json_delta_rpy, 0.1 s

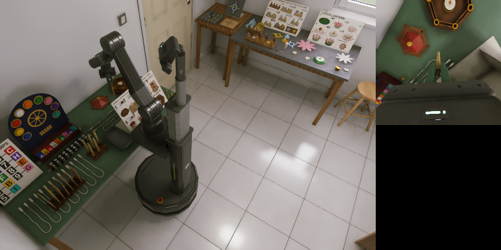R 540 -116 217, 0 1 -100, -66 -75 0, 11. Base. Camera -686 750 1469, 33 -53 -78, -84 -54 1

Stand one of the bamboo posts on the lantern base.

{"arm": {"position": {"x": 5.8, "y": -27.0, "z": 0.9}, "grip": 0.00}}
